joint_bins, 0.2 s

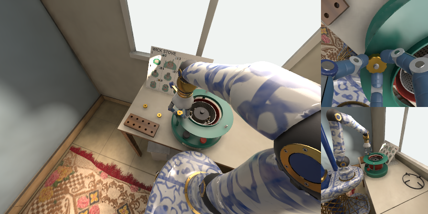R joints -3 0 31 121 0 58 106, 356 184 1006, -1 0 -100, 31 -95 0, 22, tips 0 -18 146, 21 6 146, -13 12 145. Torso joints 500. Base. Camera 34 174 1515, 53 18 -83, 32 -95 0

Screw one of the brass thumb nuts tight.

127 129 127 127 128 129 141 12 128 128 128 127 129 127 128 128 128 128 128 128 128
